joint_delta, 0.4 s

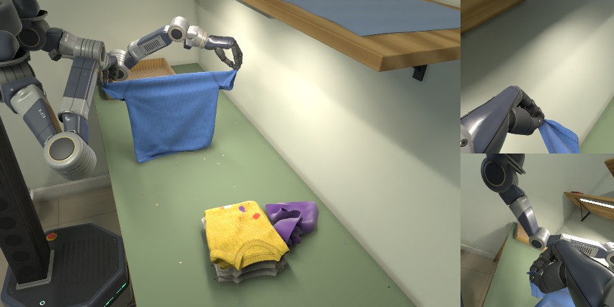R joints 57 71 -64 131 103 -66 -6, 294 -30 1084, -1 35 -94, 19 92 34, 0, tips 15 36 124, 21 48 125, 4 48 125, -13 47 122, -28 49 109. L joints -5 66 -26 57 14 -51 12, 760 -12 1086, 48 -16 -86, -82 27 -51, 0, tips 13 -41 124, 20 -48 125, 4 -51 128, -12 -47 122, -27 -49 109. Torso joints 567. Base. Camera 370 -1225 1563, 24 79 -56, 96 -28 1

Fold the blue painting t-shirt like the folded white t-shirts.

R543497585471619456447500t501516494i499490495m500496498r500500500l500500500 L471550502473497492512500t504481493i499509496m501509496r500499500l499499500 B500500500
